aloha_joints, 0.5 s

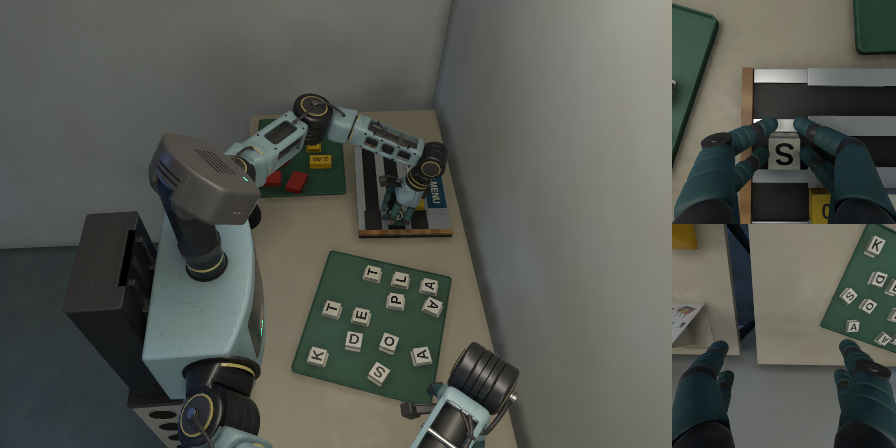R joints 121 60 -96 106 111 -106 -42, 427 -262 302, 0 0 -100, 0 100 0, 112, tips 19 -66 131, 19 66 131, -19 66 131, -19 -66 131. L joints 81 57 -96 78 94 -97 -73, 445 375 41, -37 3 -93, 6 100 0, 15, tips 19 17 129, 19 -14 128, -19 -23 131, -19 25 131. Torso joints 682. Base. Camera 225 -491 1162, 5 60 -80, 100 -8 0
[1.414, 0.996, -1.668, 1.361, 1.646, -1.692, -1.268, 0.13, 0.019, 0.017, 0.129, 0.019, -0.014, 0.128, -0.019, -0.023, 0.131, -0.019, 0.025, 0.131, 2.109, 1.047, -1.670, 1.846, 1.935, -1.849, -0.734, 1.00, 0.019, -0.066, 0.131, 0.019, 0.066, 0.131, -0.019, 0.066, 0.131, -0.019, -0.066, 0.131, 0.682, 0.000, 0.000, 0.000]

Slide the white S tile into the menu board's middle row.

[1.410, 1.012, -1.666, 1.320, 1.636, -1.692, -1.325, 0.13, 0.019, 0.017, 0.129, 0.019, -0.014, 0.128, -0.019, -0.015, 0.128, -0.019, 0.016, 0.128, 2.109, 1.045, -1.670, 1.844, 1.935, -1.849, -0.734, 1.00, 0.019, -0.066, 0.131, 0.019, 0.066, 0.131, -0.019, 0.066, 0.131, -0.019, -0.066, 0.131, 0.682, 0.000, 0.000, 0.000]
